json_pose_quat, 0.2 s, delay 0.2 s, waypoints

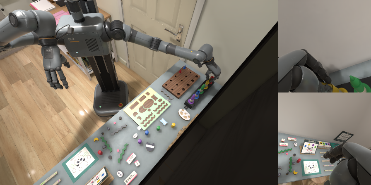R 498 3 462, 0 0 -100, 100 0 0, 96, tips 17 -13 122, 29 106 123, 6 107 125, -18 107 121. L 361 832 138, 4 -2 -100, -54 -84 -1, 4, tips 17 -36 124, 24 -55 125, 6 -58 125, -14 -43 56. Base. Camera 935 311 967, -53 2 -85, 8 100 -3
{"right": {"position": [0.498, 0.003, 0.462], "rotation": [0.000, -0.707, -0.707, 0.000], "gripper": 0.096, "thumb": [0.017, -0.013, 0.122], "index": [0.029, 0.106, 0.123], "middle": [0.006, 0.107, 0.125], "ring": [-0.018, 0.107, 0.121]}, "left": {"position": [0.361, 0.832, 0.138], "rotation": [0.003, 0.959, -0.281, 0.024], "gripper": 0.004, "thumb": [0.017, -0.036, 0.124], "index": [0.024, -0.055, 0.125], "middle": [0.006, -0.058, 0.125], "ring": [-0.014, -0.043, 0.056]}, "base": [0.000, 0.000, 0.000]}

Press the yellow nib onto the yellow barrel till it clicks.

{"right": {"position": [0.498, 0.002, 0.462]}, "left": {"position": [0.361, 0.832, 0.134], "rotation": [0.004, 0.959, -0.281, 0.024], "gripper": 0.000, "thumb": [0.018, -0.043, 0.122], "index": [0.024, -0.051, 0.124], "middle": [0.006, -0.054, 0.123], "ring": [-0.013, -0.043, 0.057]}}
